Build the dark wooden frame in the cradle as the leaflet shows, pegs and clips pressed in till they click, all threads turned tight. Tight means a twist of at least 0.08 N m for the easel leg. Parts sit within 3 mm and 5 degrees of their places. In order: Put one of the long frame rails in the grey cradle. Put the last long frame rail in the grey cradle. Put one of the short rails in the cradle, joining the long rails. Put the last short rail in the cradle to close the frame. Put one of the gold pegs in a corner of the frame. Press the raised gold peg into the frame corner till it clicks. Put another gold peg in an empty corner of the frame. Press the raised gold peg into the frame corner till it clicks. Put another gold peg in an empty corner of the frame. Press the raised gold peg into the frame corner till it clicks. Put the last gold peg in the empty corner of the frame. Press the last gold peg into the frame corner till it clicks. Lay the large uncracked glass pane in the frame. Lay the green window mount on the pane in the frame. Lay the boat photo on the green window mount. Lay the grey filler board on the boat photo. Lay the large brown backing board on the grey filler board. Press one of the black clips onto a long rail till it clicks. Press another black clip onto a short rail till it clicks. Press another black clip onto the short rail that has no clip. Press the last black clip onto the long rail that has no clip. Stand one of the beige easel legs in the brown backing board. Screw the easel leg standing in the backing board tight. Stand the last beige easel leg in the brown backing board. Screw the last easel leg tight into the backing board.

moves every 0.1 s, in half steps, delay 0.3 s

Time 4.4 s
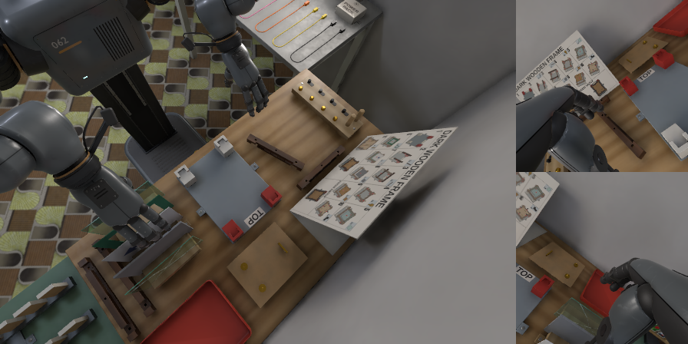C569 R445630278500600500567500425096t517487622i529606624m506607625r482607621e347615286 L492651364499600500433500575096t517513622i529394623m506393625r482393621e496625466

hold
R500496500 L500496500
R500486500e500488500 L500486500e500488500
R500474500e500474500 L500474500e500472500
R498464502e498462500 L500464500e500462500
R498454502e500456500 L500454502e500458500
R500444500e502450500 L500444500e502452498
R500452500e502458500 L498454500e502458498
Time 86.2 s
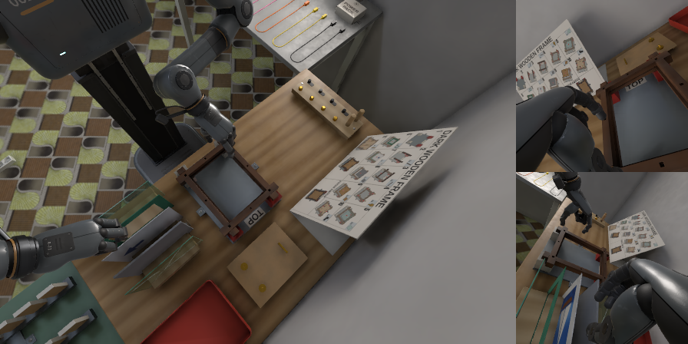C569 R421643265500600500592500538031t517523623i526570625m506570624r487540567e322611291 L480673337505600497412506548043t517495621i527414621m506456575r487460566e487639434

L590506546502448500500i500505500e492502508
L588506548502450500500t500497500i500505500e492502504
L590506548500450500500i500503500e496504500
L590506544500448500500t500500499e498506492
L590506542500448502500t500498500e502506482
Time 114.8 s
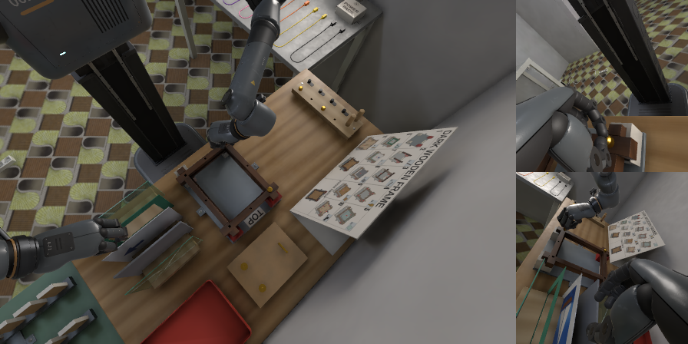C569 R421643265500600500592500538031t517523623i526570625m506570624r487540567e322611291 L478683345498600501599502485000t517461608i524449610m506456575r487460567e510617422

L502520500t504479488i498520485m500500497r500500497e500500496
L502522500m500500497r500500497
L502520500t506483490i499515488m500500497
L502520500t506487494i499511492m500500497r500500497
L504524500t507483491i499515489m500500497r500500497
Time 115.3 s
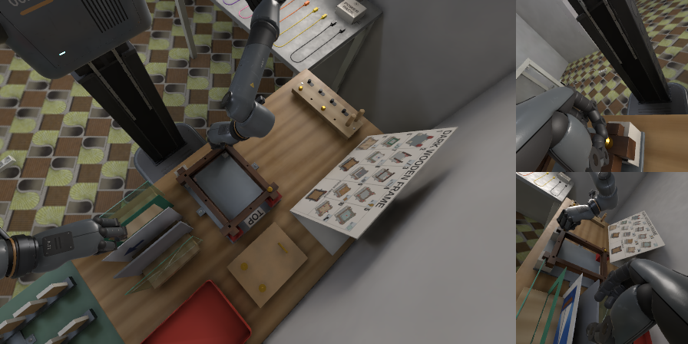C569 R421643265500600500592500538031t517523623i526570625m506570624r487540567e322611291 L478685345498600501599502485000t515457605i524452607m506456572r487460564e510617421

L504530500m500500497
L504534500502500500500m500500497r500499498
L504502498m500500497r500499498
Lt505494499i499506498m500499498
L504500498t503508506i500492506m500500501r500499501
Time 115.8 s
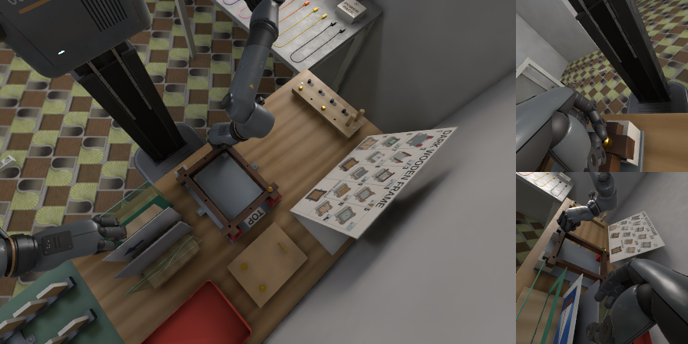C569 R421643266500600500592500538031t517523623i526570625m506570624r487540567e322610291 L477686345498600500599502485000t514455603i524454605m506456567r487459559e510618421

Lm500500505r500500504
Lm500501507r500501506
Lm500500507r500501506
L500502502m500500505r500501505
L500500502
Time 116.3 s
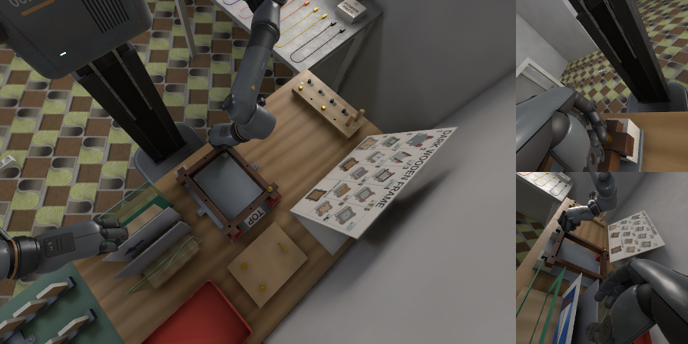C569 R421643265500600500592500538031t517523623i526570625m506570624r487540567e322611291 L478686345498600501599502485000t513454604i524455605m506456566r487458559e510618421

L500496502m500500502
L498494502t504504503r500500501
L498492502
hold
hold
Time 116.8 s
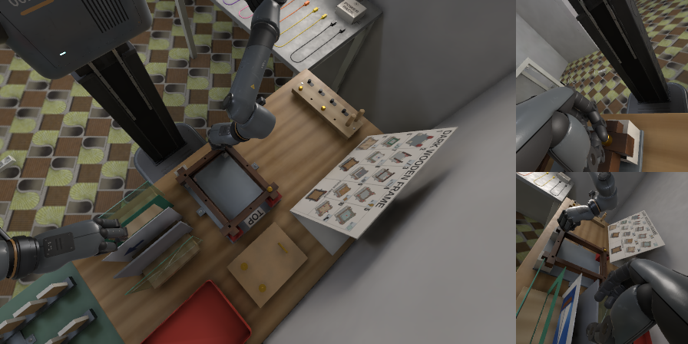C569 R421643265500600500592500538031t517523623i526570625m506570624r487540567e322611291 L478685345498600501599502485000t513454604i524454607m506456574r487460566e510617421

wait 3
Lt503505503i500495502
hold
Lt503506502i501494502
Lt502506502
hold
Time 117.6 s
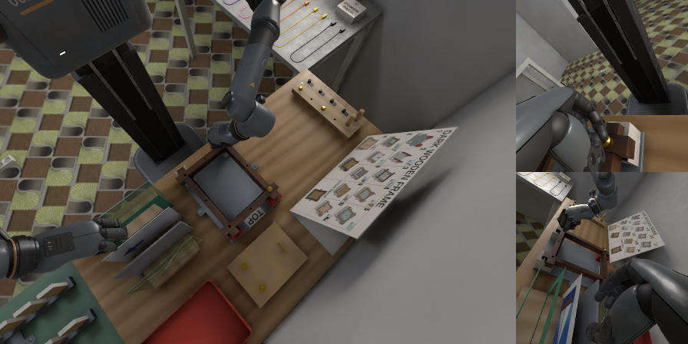C569 R421643265500600500592500538031t517523623i526570625m506570624r487540567e322611291 L478684345498600501599502485000t513454605i524453607m506456574r487460566e510617422

hold
Lt502502500i500498500m500500499r500500499
L500496500m500500498r500500498
L500476500t500504500i500496500m500500499r500500499
L506456504t500512501i501488501m500500501
L524450522500502500500t501516502i502485501r500500502
L544458542500506500500t501512501
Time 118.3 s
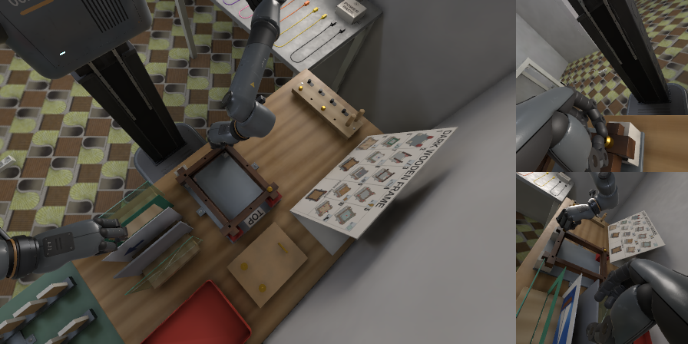C569 R421643265500600500592500538031t517523623i526570625m506570624r487540567e322611291 L478684345498600501599502485000t515459606i524448608m506456574r487460566e510617422

L560484558500508500500r500500501
L570508568500508502500i500499500
L574520570500508502500t501500500
L576520570502510500500
L574520570502510500500
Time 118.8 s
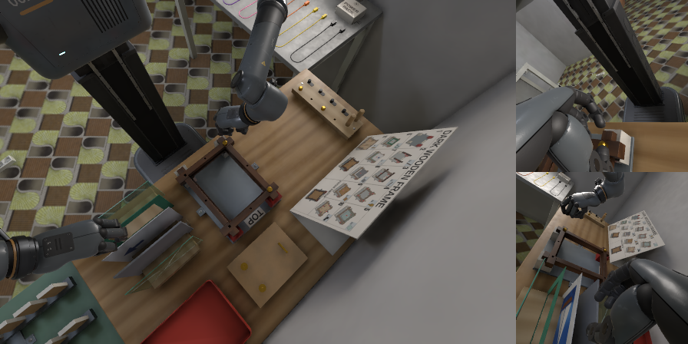C569 R421643265500600500592500538031t517523623i526570625m506570624r487540567e322611291 L486674353499600501598501481013t516474607i526433609m506456574r487460567e513609430

L572520570500508500500i500501500
L574520570500508500500
L574520570502510500500e500476518
L572520570502510500500
L572520568502510500500
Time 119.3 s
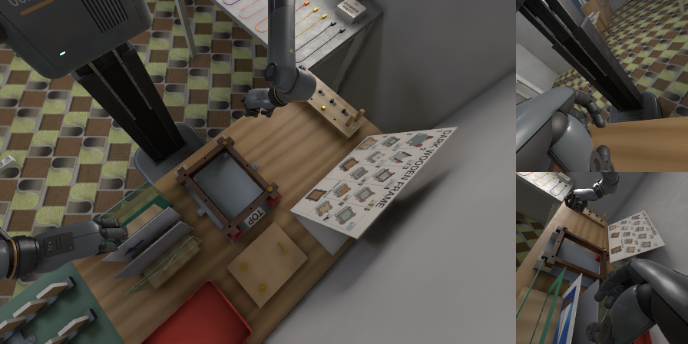C569 R421643265500600500592500538031t517523623i526570625m506570624r487540567e322611291 L506680373498600501596502473013t517474607i526433609m506456575r487460567e512602441

L574520570502508500500
L572518570500508500500
L572520570500510500500
L572520568502510498500
L564518560502508498500
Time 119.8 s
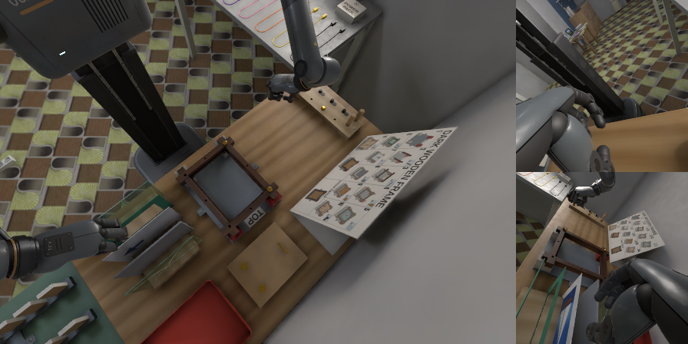C569 R421643265500600500592500538031t517523623i526570625m506570624r487540567e322610291 L526685392497600502594504465013t517474607i526434609m506456575r487460567e511598445

L552516550500506500500
L534520532500504500500
L518520516
L506512506502502498500
hold
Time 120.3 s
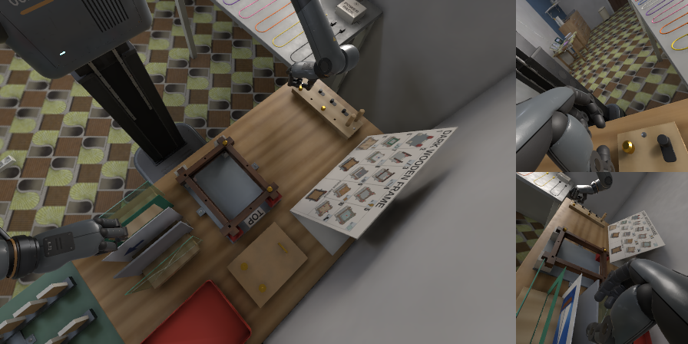C569 R421643265500600500592500538031t517523623i526570625m506570624r487540567e322610291 L544690409496600501591504458013t517474607i526434609m506456575r487460567e511600445

hold
hold
L500502498
L500514496
L500526494498500502500
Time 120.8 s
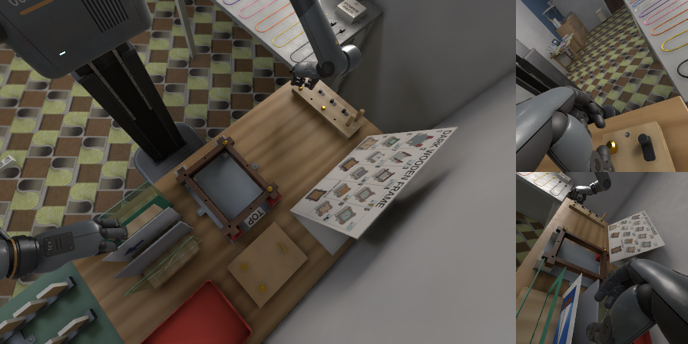C569 R421643265500600500592500538031t517523623i526570625m506570624r487540567e322610291 L546693411497600502590504457013t517474607i526434609m506456575r487460567e511602443

L500528496
L502524498
L500518498
L500512498
L500508500
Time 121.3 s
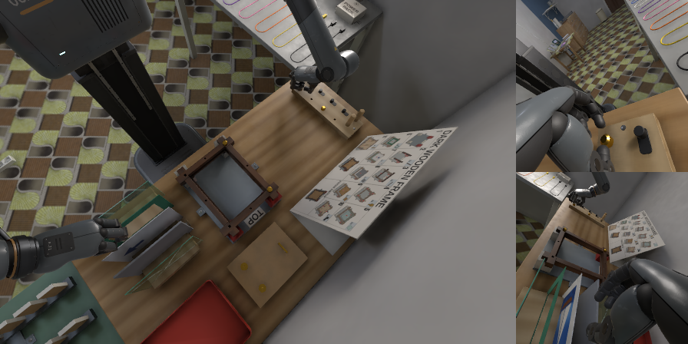C569 R421643265500600500592500538031t517523623i526570625m506570624r487540567e322610291 L547698410496600501590504457013t517474607i526434609m506456575r487460567e511605441

hold
Lt501500501
hold
Lt501498501i500503500
Lt500496501i499505500
L498502502
Lt500496500i500505500
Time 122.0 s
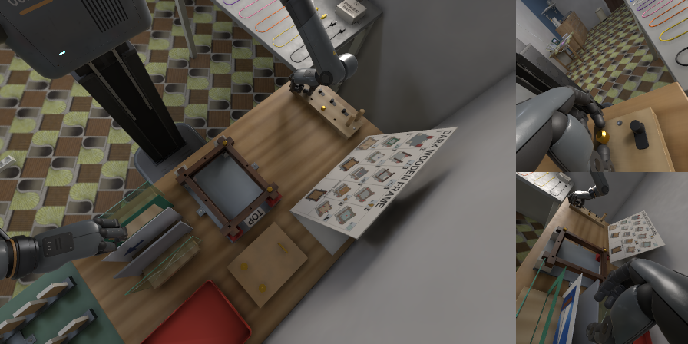C569 R421643265500600500592500538031t517523623i526570625m506570624r487540567e322610291 L547700410496600501590504457012t517474607i526434609m506456575r487460567e511607439

Li499505500
Lt500498500i500501500
Lt500502500i500501499
Lt501499499i500503498r500500499
Lt501496498i500507497m500500497r500500497
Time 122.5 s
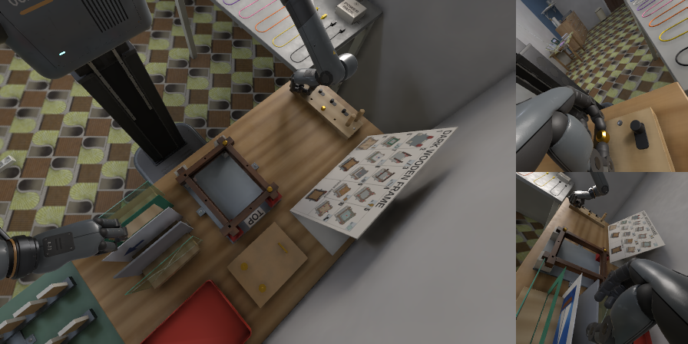C569 R421643265500600500592500538031t517523623i526570625m506570624r487540567e322610291 L547700410496600501590504457005t517469607i525440609m506456575r487460567e511607439

Lt501494498i499508496
Lt501494498m500500497r500500497
Lt501493498i499508497m500500497r500500497
Lm500500497r500500497
Lt501493498i499508496m500500497r500500497
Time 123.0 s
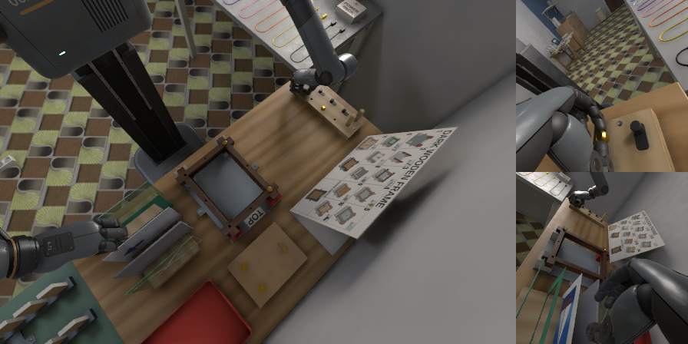C569 R421643265500600500592500538031t517523623i526570625m506570624r487540567e322610291 L546701410496600501590504457003t517469606i525442608m506456572r487460564e511607439

Lm500500497r500500497
L502498500
L502476500m500500497r500499497
L500450498
L496422494e506446528
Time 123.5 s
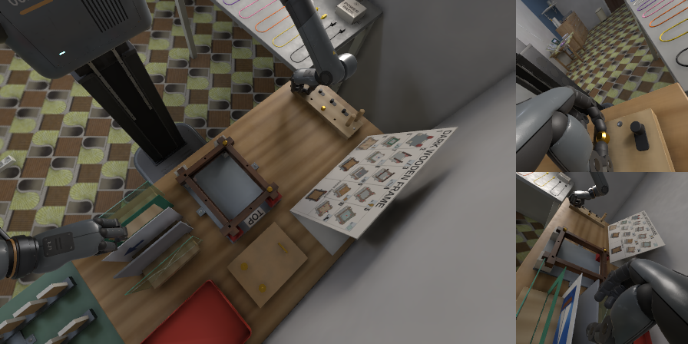C569 R421643265500600500592500538031t517523623i526570625m506570624r487540567e322610291 L546700410496600501590504457003t517469607i525442609m506456568r487460560e511607439

L488408486m500499498r500499499
L464424466
L438452444
L426472430
L422486424
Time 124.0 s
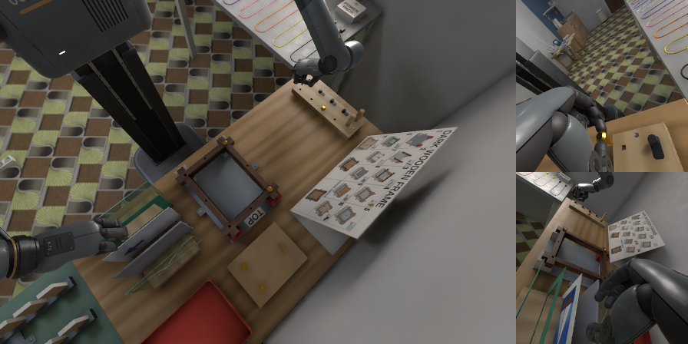C569 R421643265500600500592500538031t517523623i526570625m506570624r487540567e322610291 L546685409497600501590504457003t516469607i525442609m506456565r487458557e512597445

L420490422
L420490424
L420490426e506520476
L420492426e508520470
L420492424
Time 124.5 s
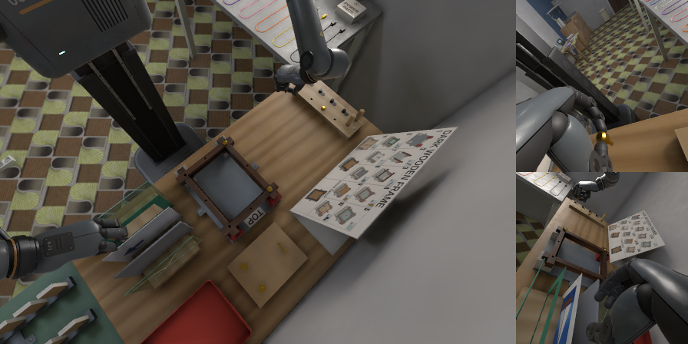C569 R421643265500600500592500538031t517523623i526570625m506570624r487540567e322610291 L526677391497600502590504457003t516469607i525442609m506455564r487458557e512595445

L422490426
L420490426
L418490426
L420490424
L420490424
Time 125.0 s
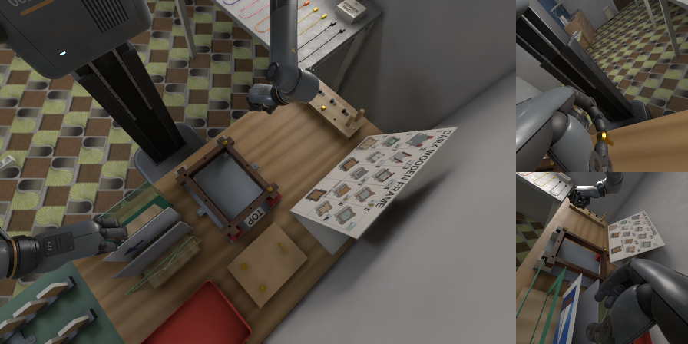C569 R421643265500600500592500538031t517523623i526570625m506570624r487540567e322611291 L505675370496600502590504457003t516469607i525442609m506455564r487458557e514602436

L420492426
L420492426e492524428
L422490428
L420490426
L420490426
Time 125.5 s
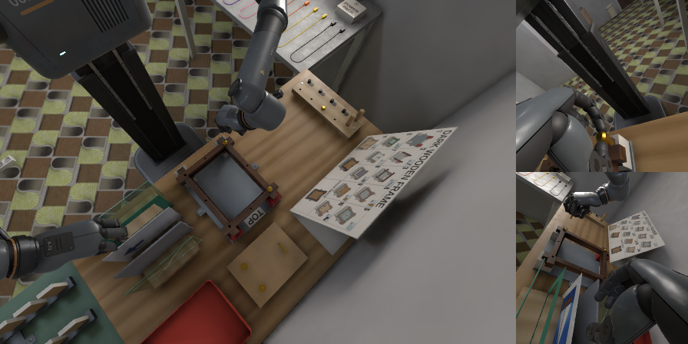C569 R421643265500600500592500538031t517523623i526570625m506570624r487540567e322611291 L483672349496600502590504457003t516469607i525443609m506455564r487458557e513612419

L420490426
L422494428
L424502430
L442526446
L462548466t503493497r500499500
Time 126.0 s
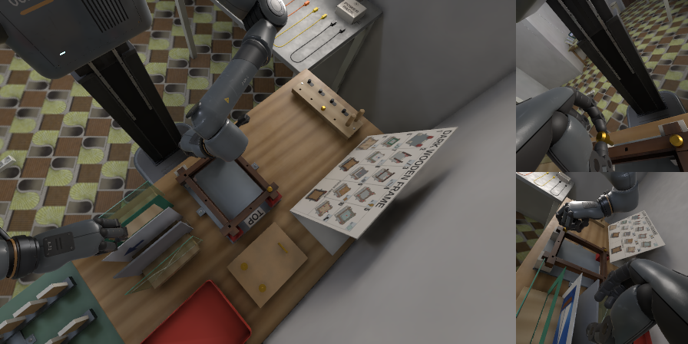C569 R421643265500600500592500538031t517523623i526570625m506570624r487540567e322610291 L461670329496600502590505457003t516469607i525443609m506455564r487458557e507618397

L484552486
L498542498
L502522502
hold
L500500500
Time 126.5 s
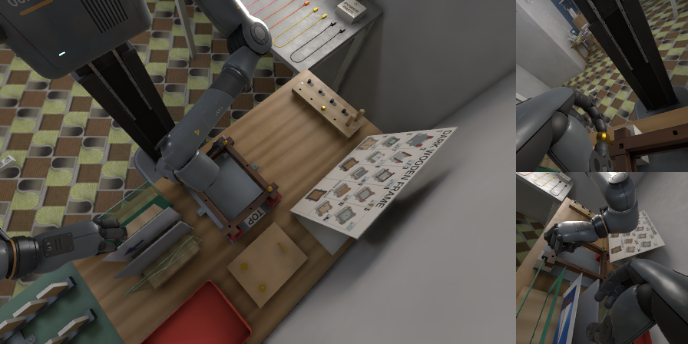C569 R421643265500600500592500538031t517523623i526570625m506570624r487540567e322610291 L448678316496600502590505457003t517469607i525442609m506455564r486457556e498622383

hold
hold
L498504502
L496508504
L496510506498500502500
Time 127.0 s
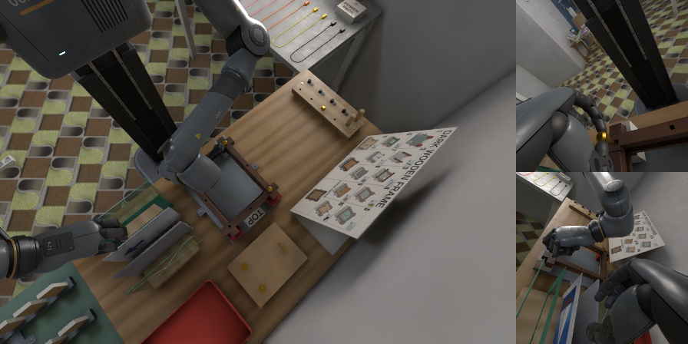C569 R421643265500600500592500538031t517523623i526570625m506570624r487540567e322610291 L448681316496600502590505457003t517469607i525442609m506455564r486457557e498623383

L496510506
L498510504
L500510500
L500510500
L500510500
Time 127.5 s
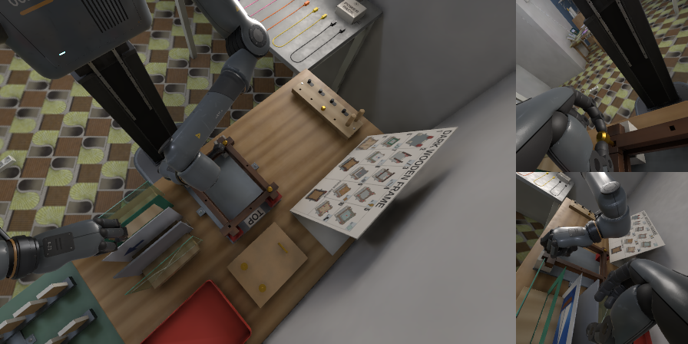C569 R421643265500600500592500538031t517523623i526570625m506570624r487540567e322611291 L447683317495600501590505457003t517469607i525442609m506455564r486457557e497624384

L500510500
L500512500
L500516500
L502516500
L502510500
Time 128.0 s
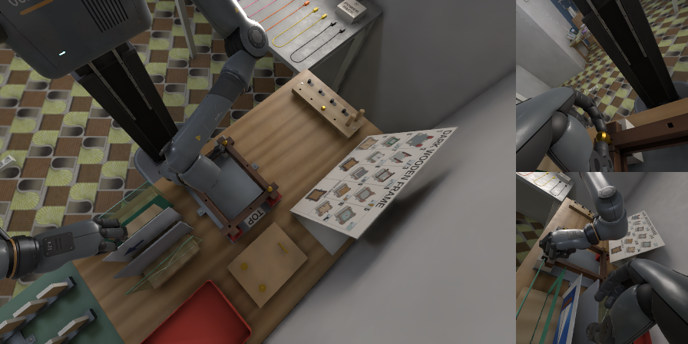C569 R421643265500600500592500538031t517523623i526570625m506570624r487540567e322610291 L447685317495600501590505457004t517469607i525443609m506455564r486457557e497625384

hold
hold
L502502500500498500500t501496499i500504498
L502500500500496500500t500500501i500501500
L502498500500498500500t500501500i500499500
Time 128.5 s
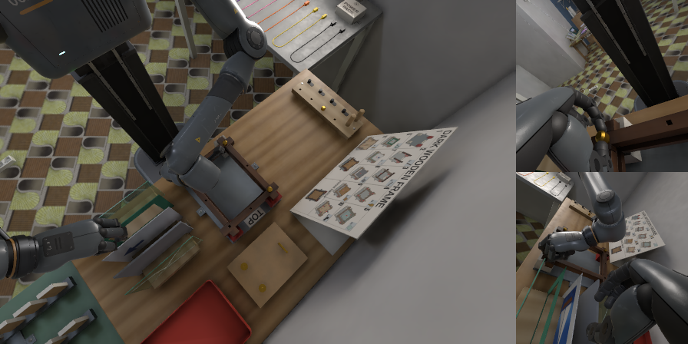C569 R421643265500600500592500538031t517523623i526570625m506570624r487540567e322610291 L447687317495600501590505457003t517469606i525443608m506455564r486457557e496625384

L502494502500502498500t500502500i500498500
L502484502502504494500t500503500i500498500
L502474502502502492500t500503500i500498500
L502480502500500494500i500497500m500500501
Lt500500501i500496500m500501505r500502504
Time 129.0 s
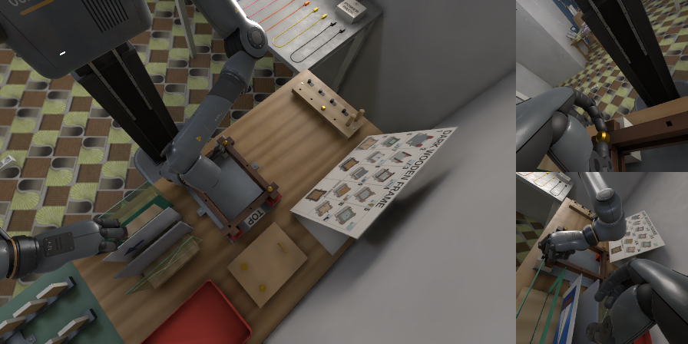C569 R421643265500600500592500538031t517523623i526570625m506570624r487540567e322611291 L447686317495600501591505458006t517470607i525441609m506455564r486457557e496625385

Lm500500506r500501505
Lm500500506r500501505
Lt501498500i500503500m500500507r500501507
Lt501495500i500505500
Lr500501504
